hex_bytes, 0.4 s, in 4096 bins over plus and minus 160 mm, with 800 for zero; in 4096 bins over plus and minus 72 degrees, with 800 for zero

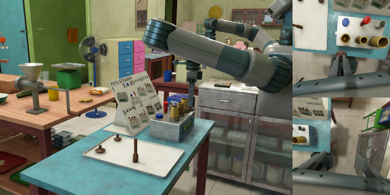R 397 230 1650, 0 100 0, 53 0 85, 128. L 219 351 1193, 0 100 -1, 22 1 98, 12. Base. Camera 550, 0 26 97, 100 -2 0

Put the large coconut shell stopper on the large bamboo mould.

7FF804801800800800000896C856D2800800800EF5800800800
